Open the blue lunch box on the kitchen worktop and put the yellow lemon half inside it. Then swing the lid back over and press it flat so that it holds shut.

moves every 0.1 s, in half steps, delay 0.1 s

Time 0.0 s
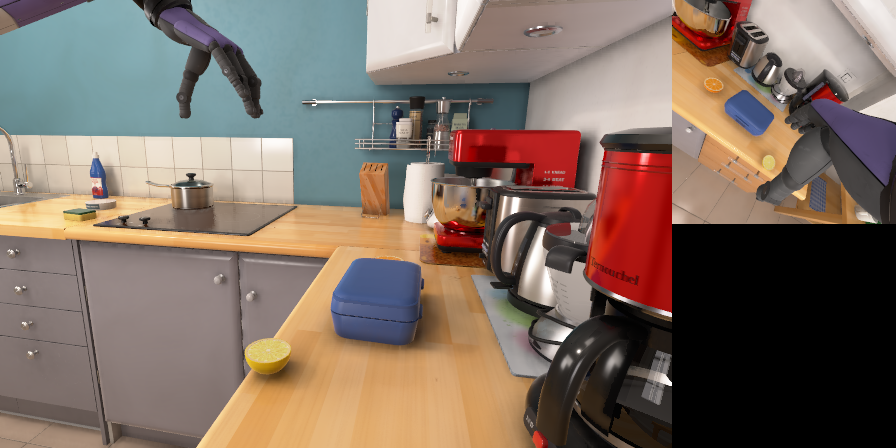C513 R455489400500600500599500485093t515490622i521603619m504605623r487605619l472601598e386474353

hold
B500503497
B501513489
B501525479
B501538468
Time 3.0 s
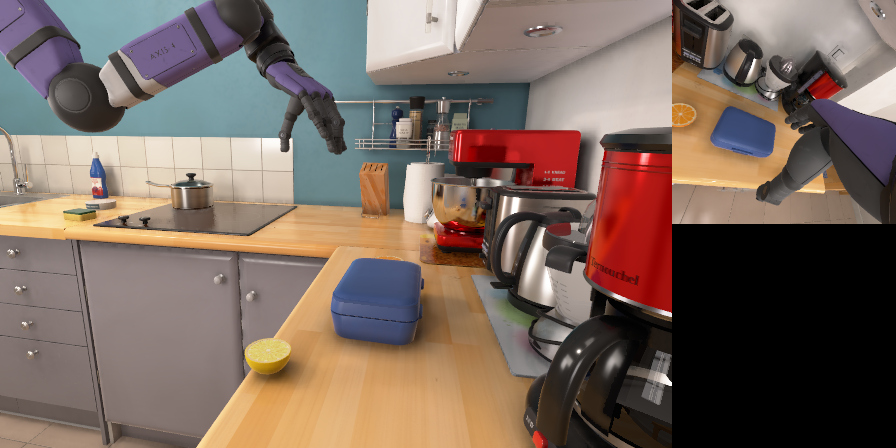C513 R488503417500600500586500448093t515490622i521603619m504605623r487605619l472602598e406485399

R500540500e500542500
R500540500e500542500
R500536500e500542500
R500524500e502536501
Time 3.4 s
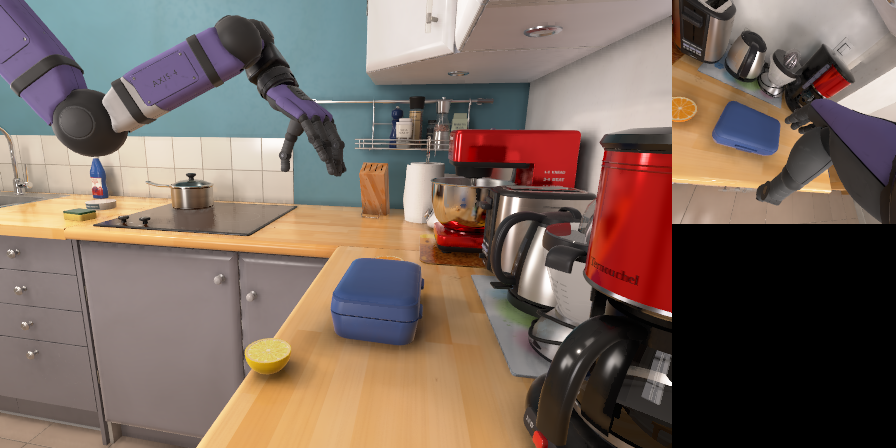C513 R488512417500600500586500448093t515490622i521603619m504605623r487605619l472602598e406494399

hold
hold
hold
hold
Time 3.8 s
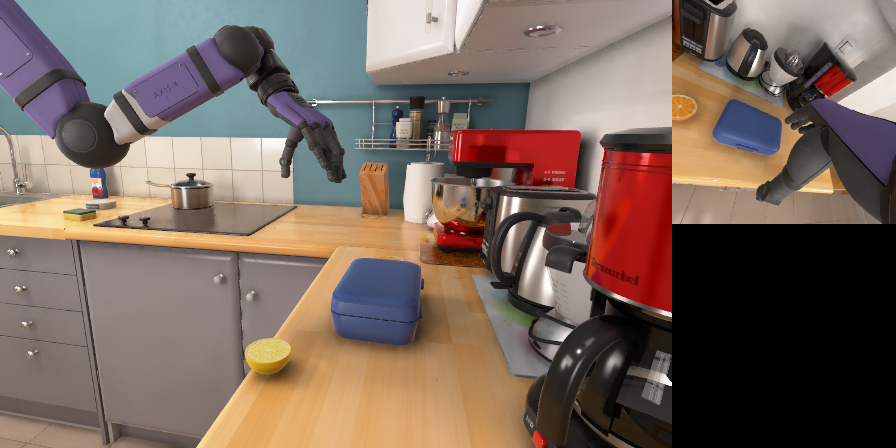C513 R488514417500600500586500448093t515490622i521603619m504605623r487605619l472602598e406499399

hold
R500510483509494505500t500502500i500499500m500499500r500499500l500499500
R499520468517488506500t500508501i500496501m500498500r500497500l500498501
R501524462523482502500t500504501i500498501m500499500
R506520472525478496500t500514502i500494502m500495501r500497500l500498501
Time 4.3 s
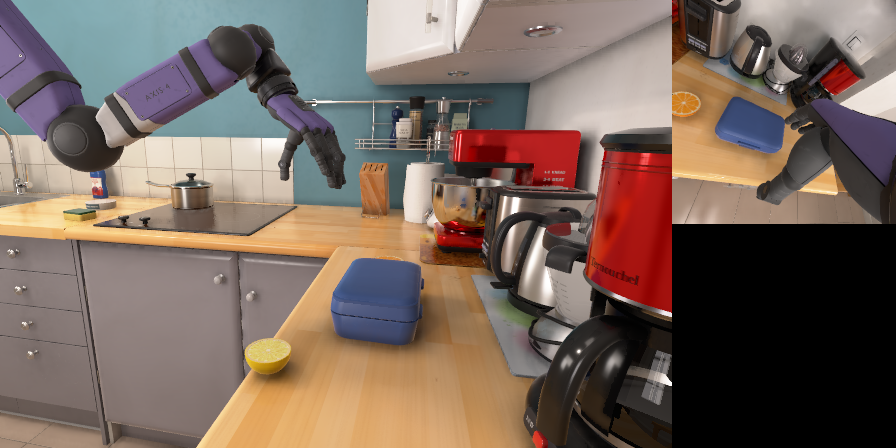C513 R488516413497600506588505452093t515493622i521602619m504604623r487604620l472600599e404500396

R509514482523476489500t500499500i500502500m500499500
R512510491522478480500t500511500i500496501m500496500r500497500l500498501
R515508499520480475500t500496498i500499500m500499499l500501500e441528491
R518506504515482471500t500502500i500496501m500499500r500497500l500498502e439526499
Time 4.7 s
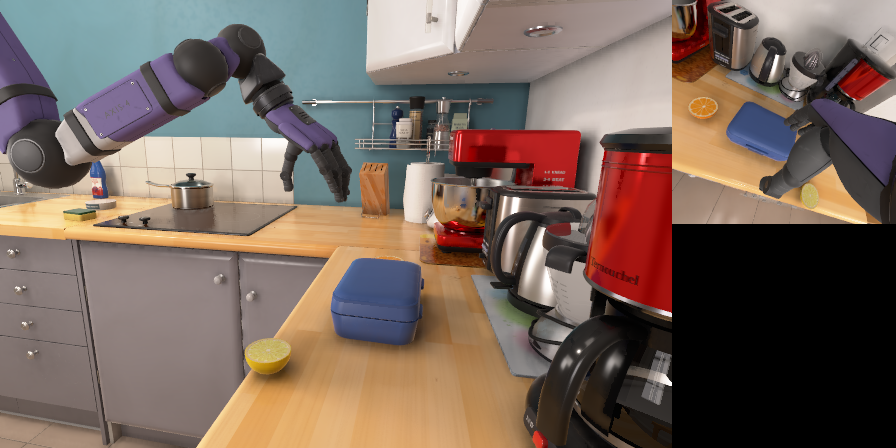C513 R490519410501597523595506468085t515500623i521599620m504601623r488600620l472598600e394506390

R518508509510488466500t501517499i500488502m500494500
R519510507507492462500t500500499i500498500m500495500r500496500l500498501
R516522508503498463500i500501500m500496500l500497501
R517532511499502463500t500492499i500502500m500496500r500496500l500496502
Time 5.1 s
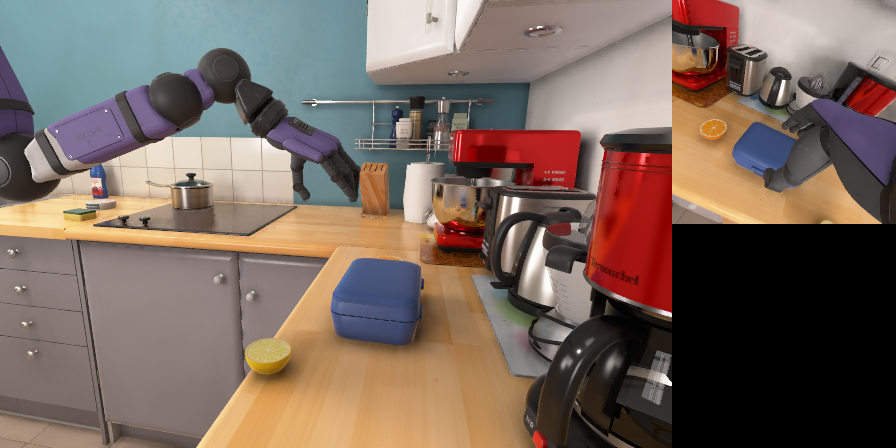C513 R495521412520593532597486478067t515511623i521590622m504596623r488597620l472596601e382511391

R512548513493508466500m500497500
R509560510489512466500t500502500m500497500r500497500l500501500
R502570505483516470500t500501500i500501500m500500499r500497500l501498501
R499574502480518473500t500509500i500497501m500497500r500496500l501496502
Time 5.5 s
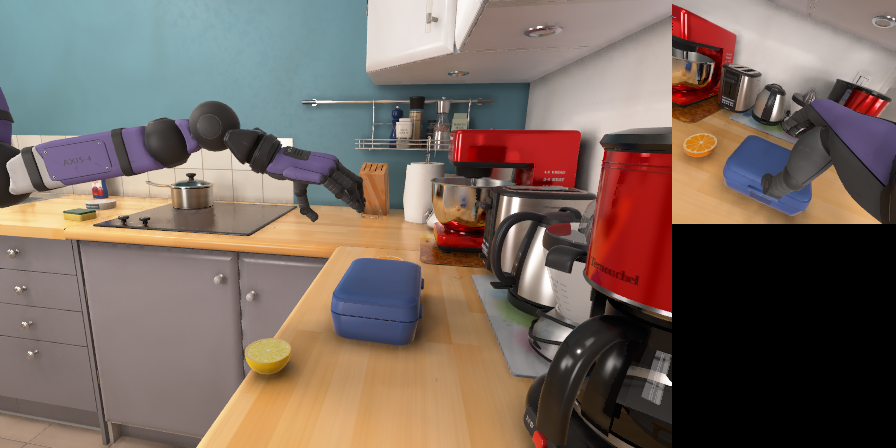C513 R499529414544586527589462476074t515503622i521592622m504592623r488593620l472593603e371513392

R495574502477518475500t500502500i500498500m500497500r500498500l500498501
R491570501477518477500t500503500i500495501m500494501r500496500l500496501
R490564498476516478500t500501500i500498500m500499500l500497501
R492556497474514478500t500513499i500493501m500496500r500496500l500496501
